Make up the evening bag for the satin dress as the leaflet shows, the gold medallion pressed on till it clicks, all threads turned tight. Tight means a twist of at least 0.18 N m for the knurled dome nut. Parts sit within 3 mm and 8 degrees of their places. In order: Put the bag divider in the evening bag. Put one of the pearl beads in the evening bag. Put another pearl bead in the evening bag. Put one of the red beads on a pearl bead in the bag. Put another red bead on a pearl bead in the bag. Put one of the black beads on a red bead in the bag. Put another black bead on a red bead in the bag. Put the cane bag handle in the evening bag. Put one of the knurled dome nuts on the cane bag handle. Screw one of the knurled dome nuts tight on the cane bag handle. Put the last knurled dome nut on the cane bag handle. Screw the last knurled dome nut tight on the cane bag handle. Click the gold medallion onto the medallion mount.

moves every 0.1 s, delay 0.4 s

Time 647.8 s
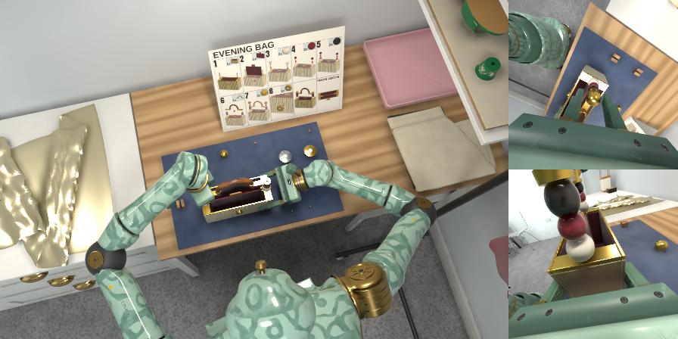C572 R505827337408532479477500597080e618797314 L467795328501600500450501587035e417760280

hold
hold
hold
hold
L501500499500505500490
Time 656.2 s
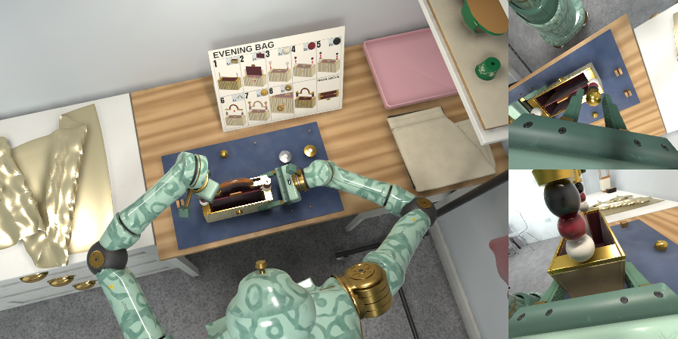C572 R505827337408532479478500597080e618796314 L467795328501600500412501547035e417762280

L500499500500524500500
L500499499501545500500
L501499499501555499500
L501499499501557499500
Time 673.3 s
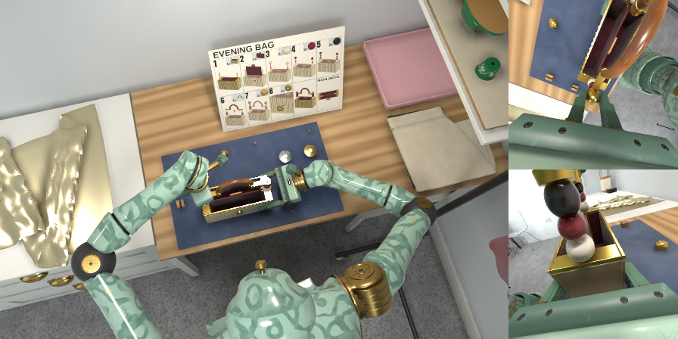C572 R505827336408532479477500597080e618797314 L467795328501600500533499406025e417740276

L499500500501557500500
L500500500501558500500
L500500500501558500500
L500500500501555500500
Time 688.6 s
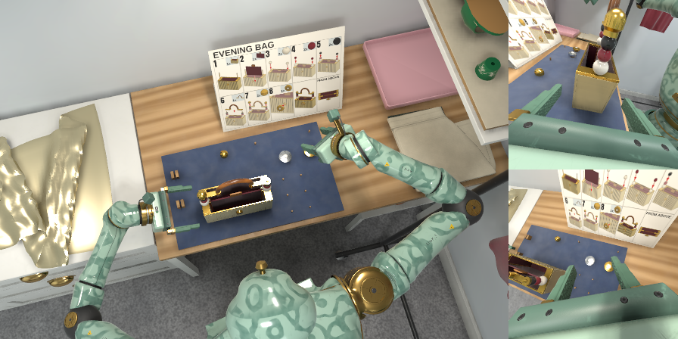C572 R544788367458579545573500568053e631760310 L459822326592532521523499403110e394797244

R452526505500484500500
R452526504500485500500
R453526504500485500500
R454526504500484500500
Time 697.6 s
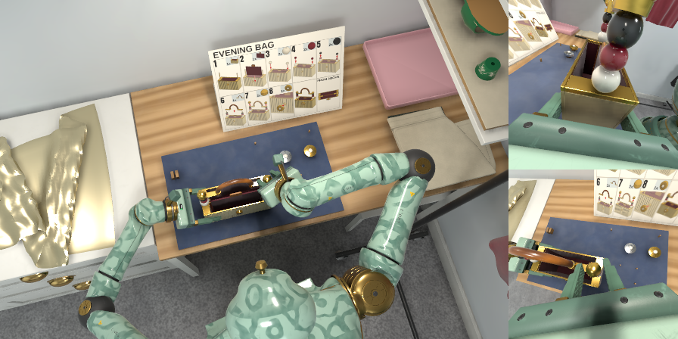C572 R512794340465581548580500560035e602751332 L475827330592533522523500403080e400802250

R500500499487500490500
R501500499486500489500
R502501498486500489500
R502501498486500490500
R501501498486500490500
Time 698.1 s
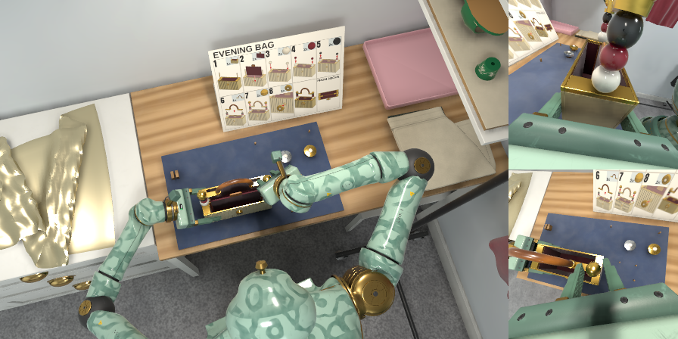C572 R512794340469585542580501560035e600750332 L475827330592533522523500403080e400802250

R501501498486500489500
R501501497486500489500
R502500497486498490500
R502500498491482493500
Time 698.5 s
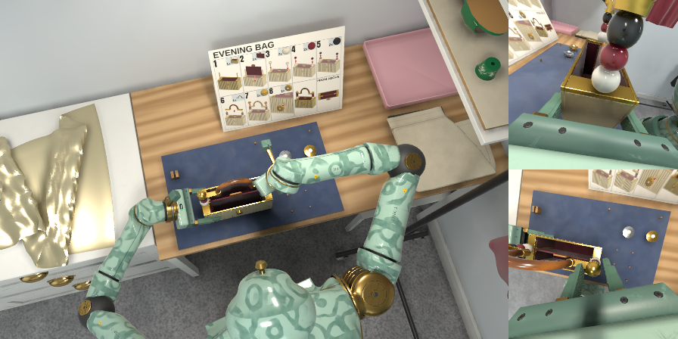C572 R513794339483596523580500559035e594747334 L475827330592533522523500403080e400802250

R501500499497461497500
R500500500500448500500
R500499500500445501500
R500499500500444501500
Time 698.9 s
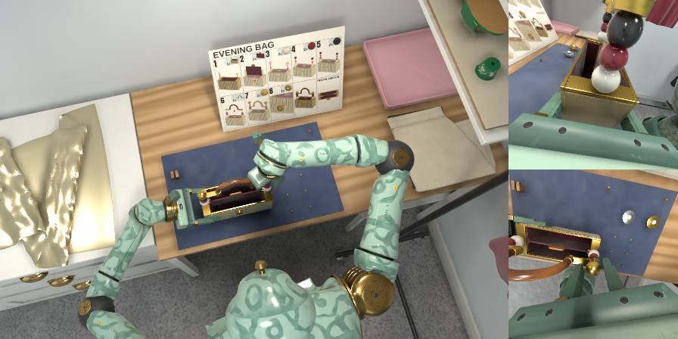C572 R513795338497600502580501560035e587745336 L475827330592533522523500403080e400802250

R500499499500445500500
R500499499500445500500
R500499500500444501500
R501499500500444501500
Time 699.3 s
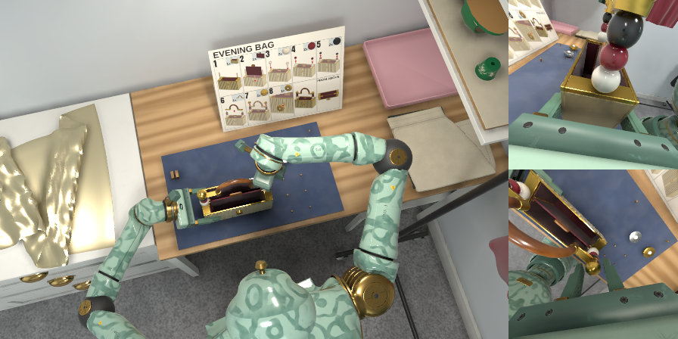C572 R513795338500600499517501599035e586742335 L475827330592533522523500403080e400802250

R501500499500444501500
R500500499500445500500
R500499499500445500500
R500499500500444501500
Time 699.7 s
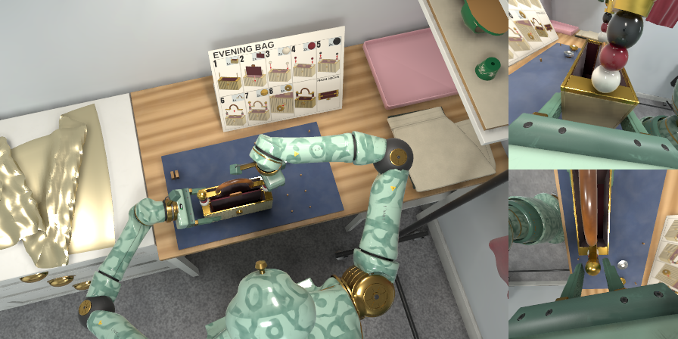C572 R513795338500600499449501586035e585740335 L475827330592533522523500403080e400802250

R501499500499445501500
R501499499499444500500
R500499499500446500500
R500500499500463500500
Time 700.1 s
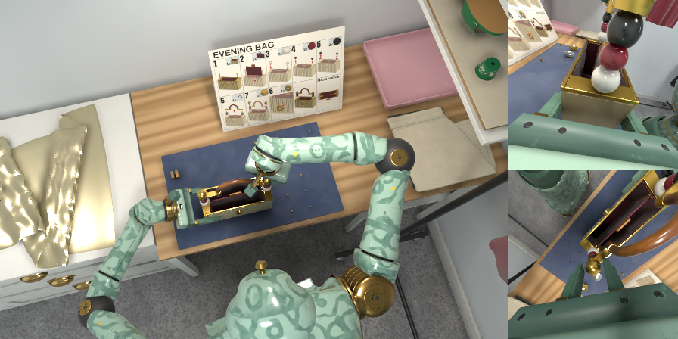C572 R513795338500600500403500523035e585738334 L475827330592533522523500403080e400802250

R500499500500484500500
R500499500
hold
R501500499500501500482
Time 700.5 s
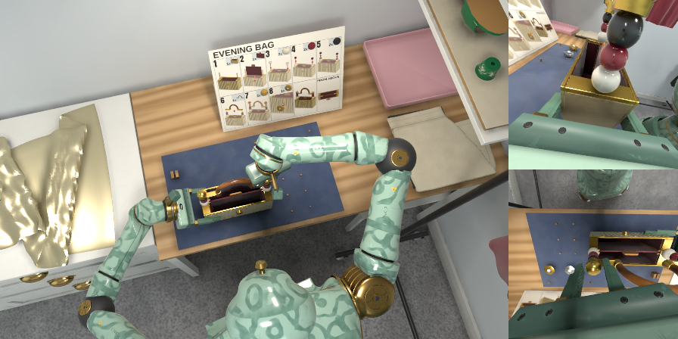C572 R513795338500600499416500446035e585736333 L475827330592533522523500403080e400802250

hold
hold
hold
R500499500500502500500
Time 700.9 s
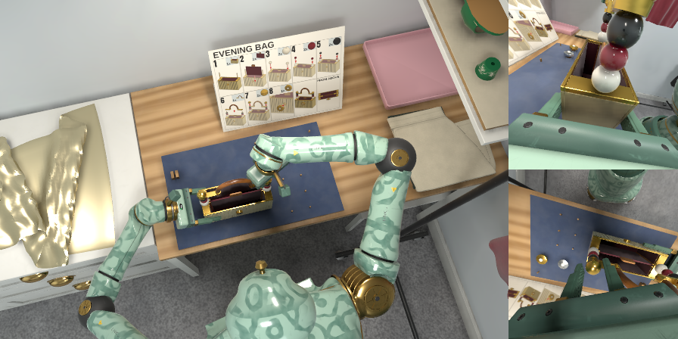C572 R513795338500600499424500435035e585736333 L475827330592533522523500403080e400802250

R500499500500519500500
R500499499501541500500
R500499499501554500500
R500499500500557499500
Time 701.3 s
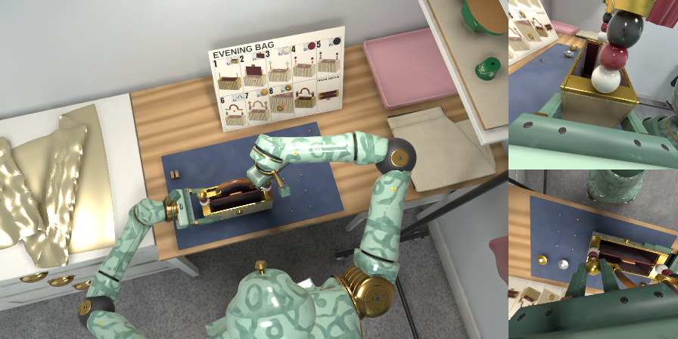C572 R513795338500600499424500435025e585736333 L475827330592533522523500403080e400802250

R500500500500558499500
R500500499500558499500
R500500499501558499500
R500500499500558499500e501503501
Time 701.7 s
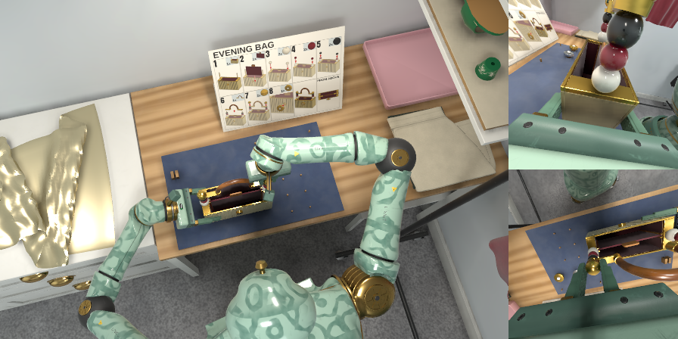C572 R513795338500600499401500488025e585737334 L475827330592533522523500403080e400802250

R500500499500559500500
R500500499500558500500
R500500500500557499500
R500500500500557499500
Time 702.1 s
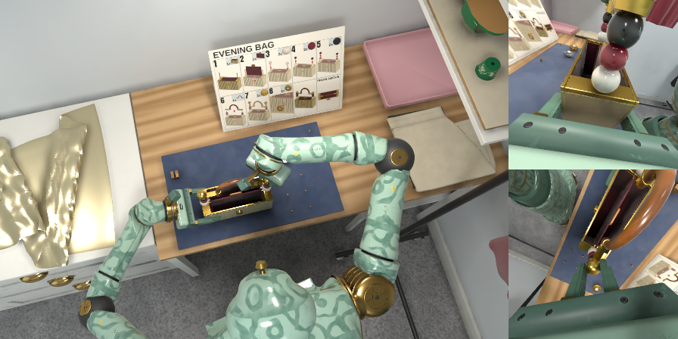C572 R513795338500600499425501566025e585739334 L475827330592533522523500403080e400802250

R500500499500558499500
R500500499501558500500
R500500499501558499500
R500500500500558499500
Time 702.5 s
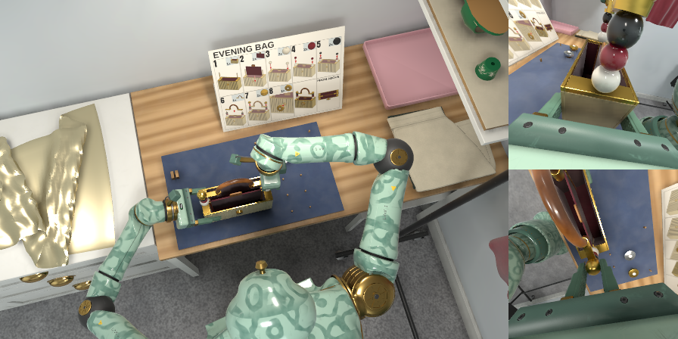C572 R513795338500600499499501600025e586741335 L475827330592533522523500403080e400802250

R500500500500558499500
R500500500501557499500
R500500499501559499500
R500500499500558499500
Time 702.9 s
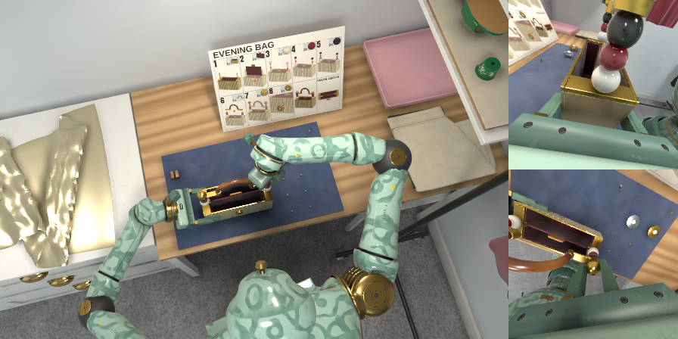C572 R513795338500600499574501568025e586744336 L475827330592533522523500403080e400802250

R500500499500557499500
R500500499500558499490
R500500499500558499500
R500500499500558499500
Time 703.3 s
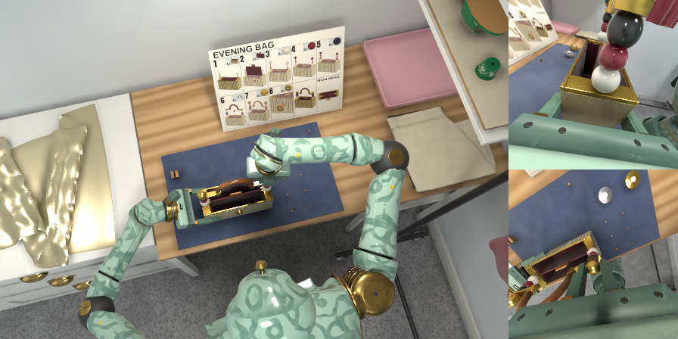C572 R513795338500600500600500491025e585747337 L475827330592533522523500403080e400802250

R500500499500558499500
R500500499500558499500
R500500499500558500500
R500500499500556500500
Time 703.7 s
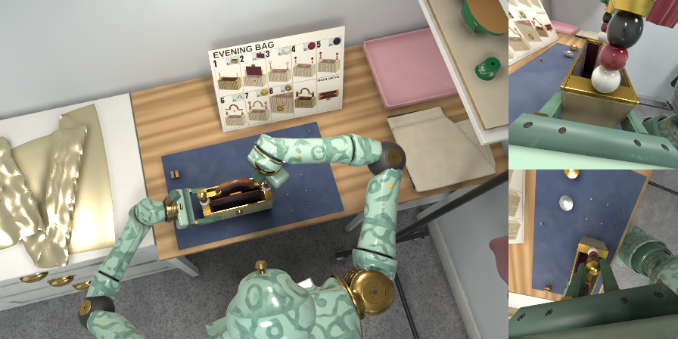C572 R513795338500600500560500420025e585751337 L475827330592533522523500403080e400802250

R500500499500539500500
R500500499500516500500
hold
hold
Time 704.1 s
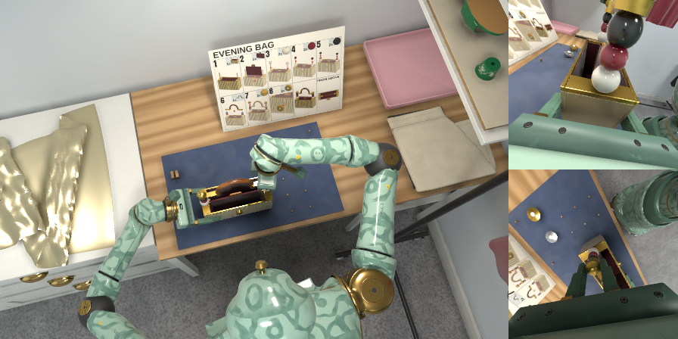C572 R513795338500600500480500402025e584756338 L475827330592533522523501403080e400802250

R500500499500500500510
hold
R500500499500498500500
R501499500500481500500
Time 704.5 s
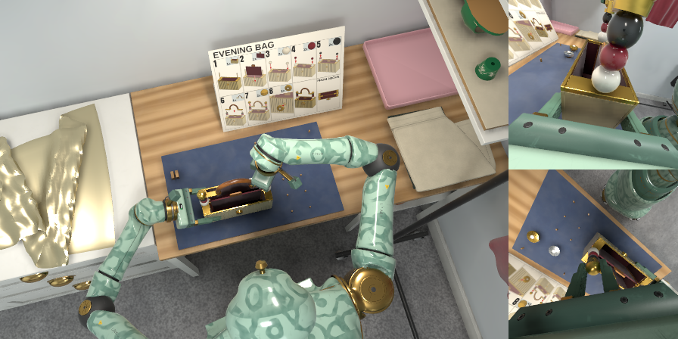C572 R513795338500600500457500410025e583758339 L475827330592533522523501403080e400802250

R501499500500459500500
R501499499499446501500
R500499499499442501500
R500499500500442501500
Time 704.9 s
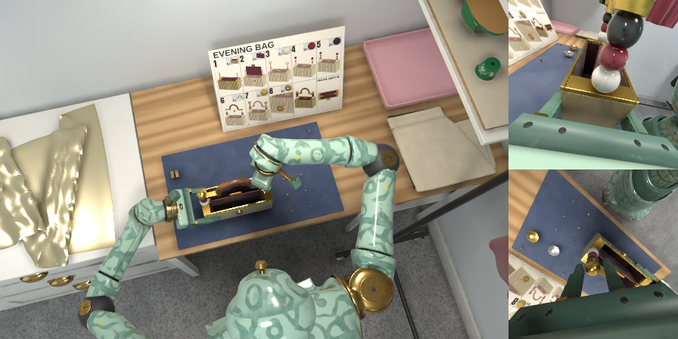C572 R513795338500600499460499408035e583758339 L475827330592533522523500403080e400802250

R500499499500442501500
R501499499500442501500
R501499499500441501500
R500499500500442501500
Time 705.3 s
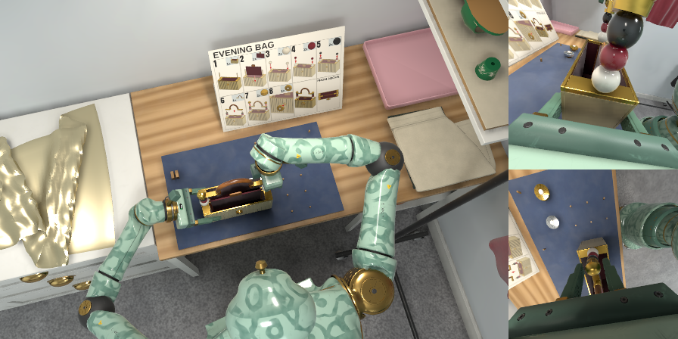C572 R513795338500600499535499406035e584754338 L475827330592533522523500403080e400802250

R500499499500443500500
R500499500501442501500
R500499499500443501500
R501499499500442501500
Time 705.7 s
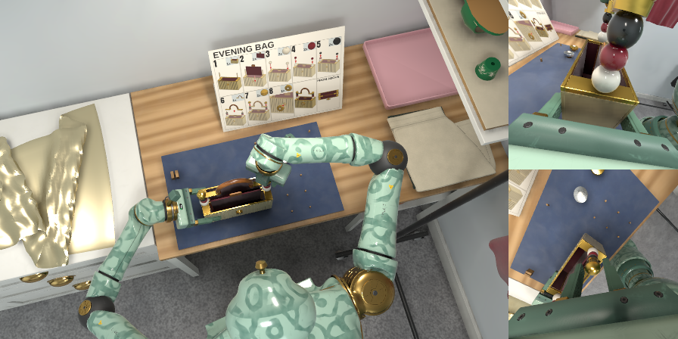C572 R513795338500600499593500463035e585750337 L475827330592533522523500403080e400802250

R500499500500442501500
R500499499500443501500
R500499499500443501500
R501499499500442500500
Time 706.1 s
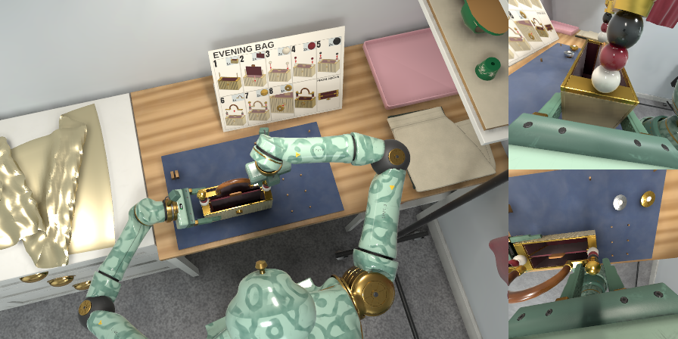C572 R513795338500600499590500545035e585746336 L475827330592533522523500403080e400802250

R501499500500441500500
R500499499500442501500
R500500499500442501500
R501499499500442501500
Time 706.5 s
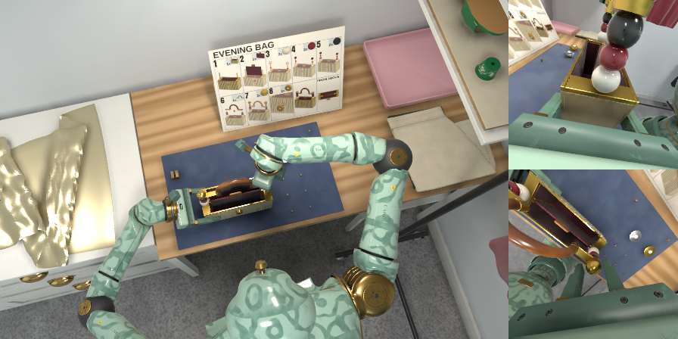C572 R513795338500600499527501596035e586743335 L475827330592533522523500403080e400802250

R500499500500442500500
R500499500500442500500
R500499499499442500500
R501499499499443501500
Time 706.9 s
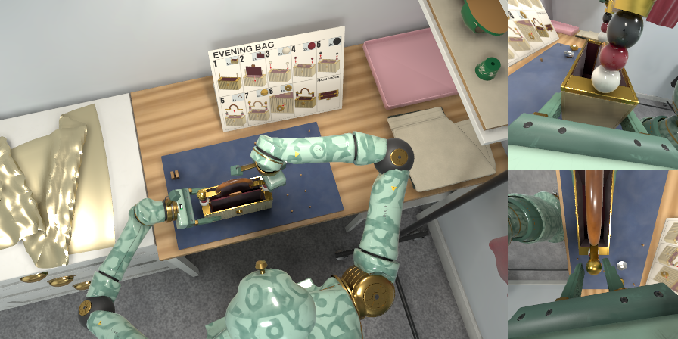C572 R513795338500600500447500585035e586740335 L475827330592533522523500403080e400802250

R501499500500442501500
R500499499500443501500
R500499499500443500500
R500500499500461500500
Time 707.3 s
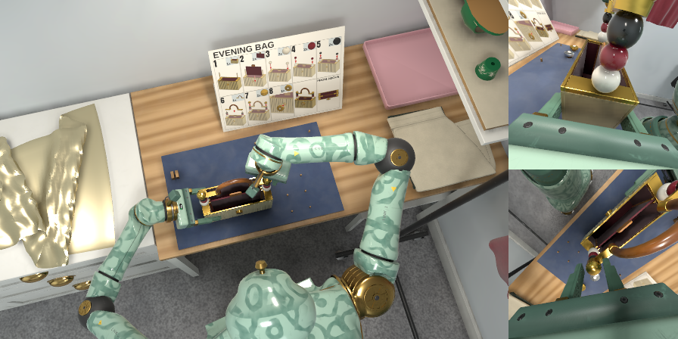C572 R513795338500600499401500516035e585738334 L475827330592533522523500403080e400802250

R500499500500483500500
hold
R501499499
R501500499500500500482
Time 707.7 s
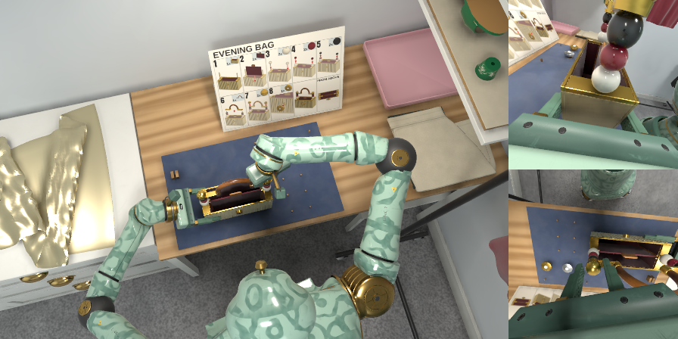C572 R513795338500600499420500440035e585736333 L475827330592533522523500403080e400802250

hold
hold
hold
R500499499500502500500
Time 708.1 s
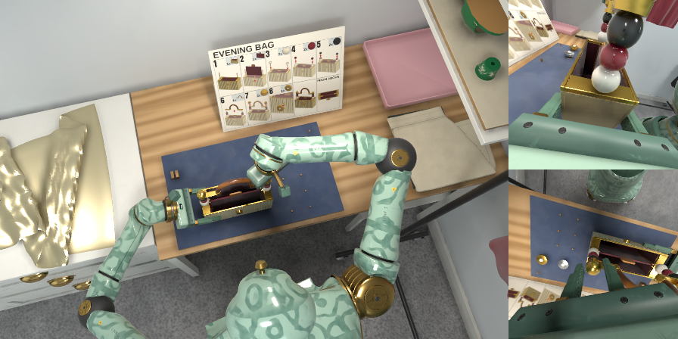C572 R513795338500600499424499435035e585736333 L475827330592533522523500403080e400802250

R500499499500519500500
R500500499500541500500
R500500500500555500500
R500500500500558499500
R501500500500558499500e499500500
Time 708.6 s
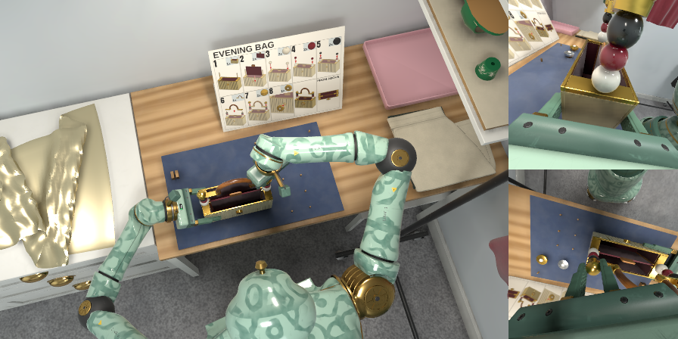C572 R513795338500600499424500436025e585736333 L475827330592533522523500403080e400802250

R501500500501557499500
R501500499501558499500
R501500500500559499500
R501500499500558499500
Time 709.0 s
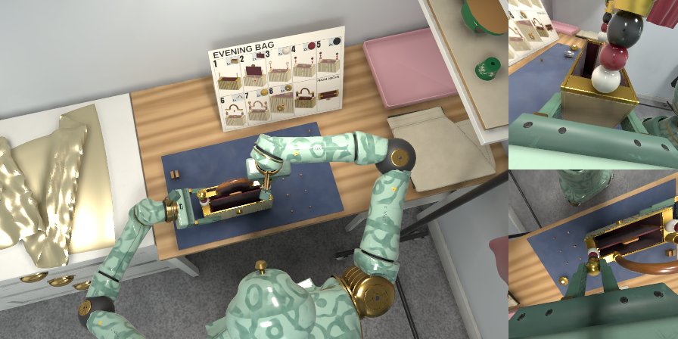C572 R513795338500600499400500499025e585737334 L475827330592533522523500403080e400802250

R501500499500557499500
R501500499500558499500
R501500499500559499500
R501500499500558499500
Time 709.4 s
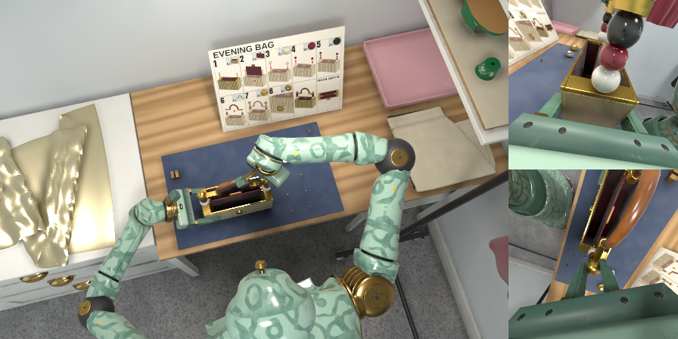C572 R513795338499600499433500574025e586738334 L475827330592533522523500403080e400802250

R501500499500557499500
R501500499500557499500
R501500499500559499500
R501500499500558499500
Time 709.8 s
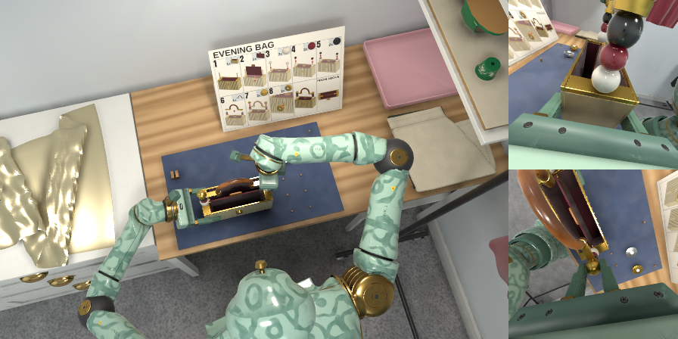C572 R513795338500600500510500600025e586741335 L475827330592533522523501403080e400802250

R501500499500558499500
R500500499500558499500
R500500499500557499500
R500500499500558499500
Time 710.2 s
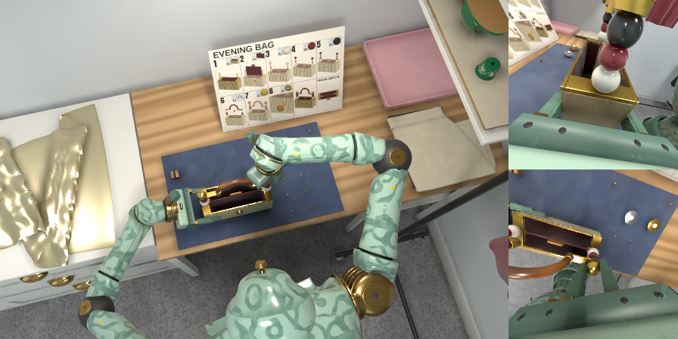C572 R513795338500600499580500560025e585744336 L475827330592533522523501403080e400802250

R500500498500557499500
R500500498500558499500
R500500499500558499500
R500500499500558499500
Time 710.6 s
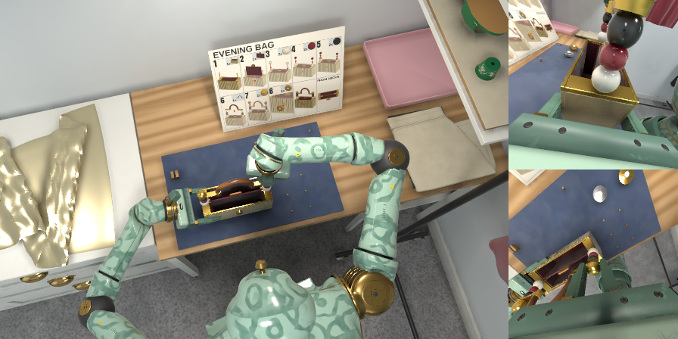C572 R513795338500600499598500480025e585747337 L475827330592533522523500403080e400802250

R499500499500557499500
R499500499500558500500
R499500500500556500500
R499500500500539500500
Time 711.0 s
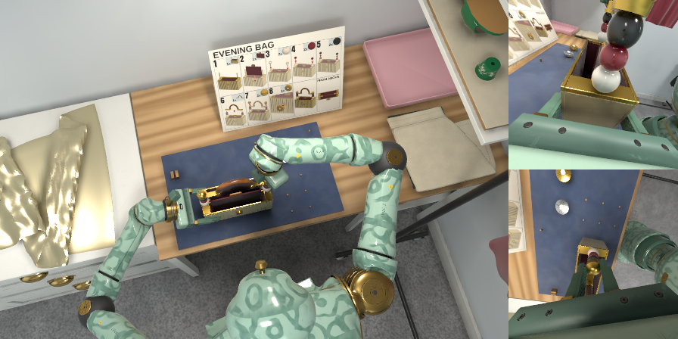C572 R513795338500600499551500414025e585751337 L475827330592533522523500403080e400802250

R499500500500517500500
hold
hold
R500500499500499500510
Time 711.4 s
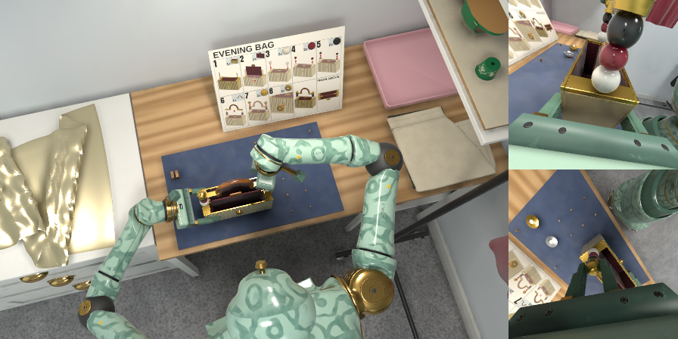C572 R513795338500600499471499404025e584755338 L475827330592533522523500403080e400802250

hold
R500500500500498500500
R500499500500481501500
R500499499500459501500
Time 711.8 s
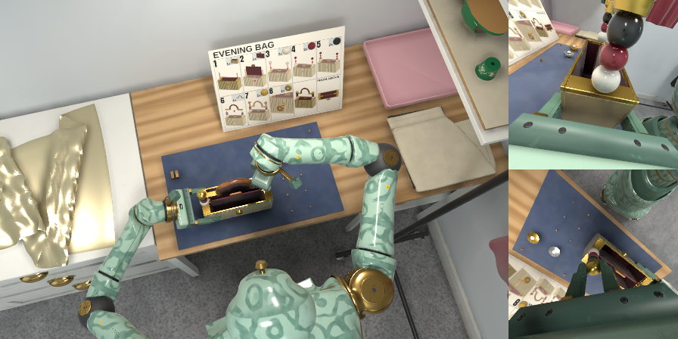C572 R513795338500600499457499410025e584756338 L475827330592533522523500403080e400802250

R500499499500446501500
R500499499500443500500
R500499500500442500500
R500499500500442501500
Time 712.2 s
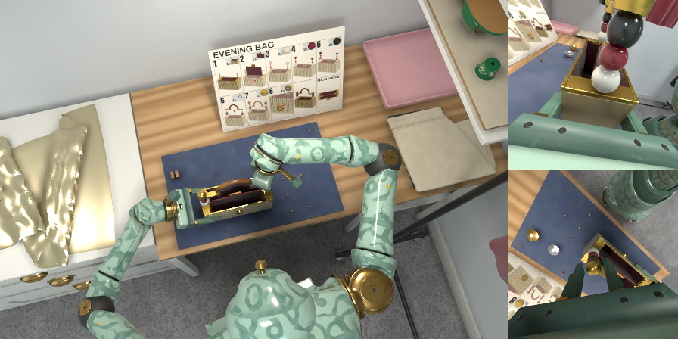C572 R513795338500600499466499406035e584756338 L475827330592533522523500403080e400802250

R501499499500442501500
R501499499500442501500
R500499499500442501500
R500499500500443501500
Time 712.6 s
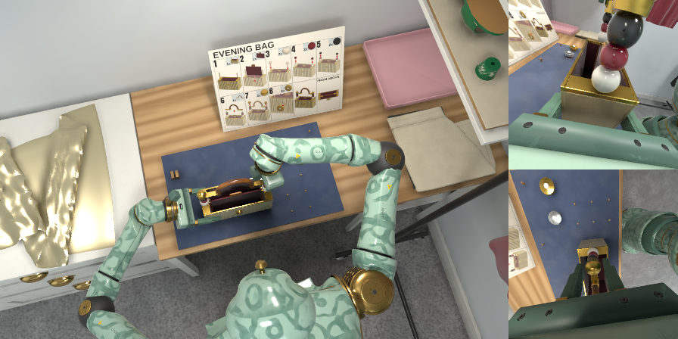C572 R513795338500600499545499411035e584751338 L475827330592533522523500403080e400802250

R500499500500442501500
R501499499500442500500
R500499499500442501500
R500500499500442501500
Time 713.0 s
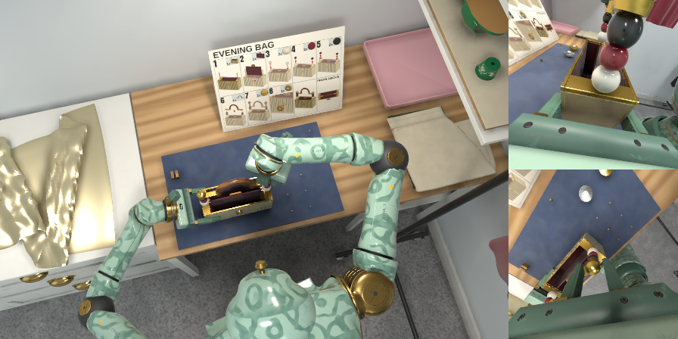C572 R513795338500600499596500473035e585748337 L475827330592533522523500403080e400802250

R500499500500443501500
R501499499500442500500
R500499499500442501500
R501499499500443501500
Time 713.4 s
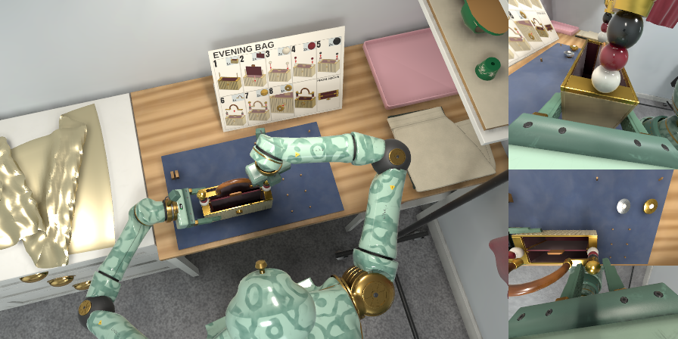C572 R513795338500600499584500554035e585744336 L475827330592533522523500403080e400802250

R501499500500443501500
R501499499500442500500
R500499499500442500500
R500499499500442501500
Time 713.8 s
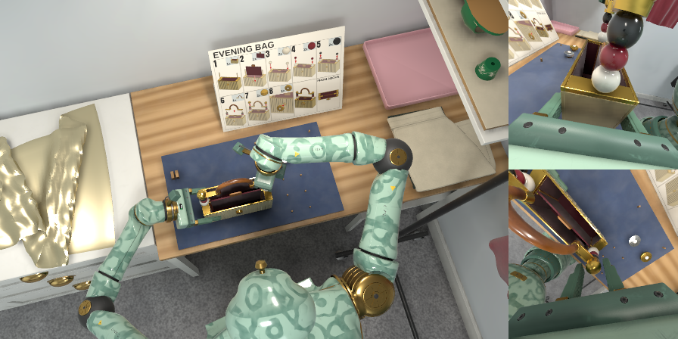C572 R513795338500600499516501599035e585741335 L475827330592533522523500403080e400802250

R500499500499442501500
R500500500500443500500
R500500500500442500500
R500499499500442501500
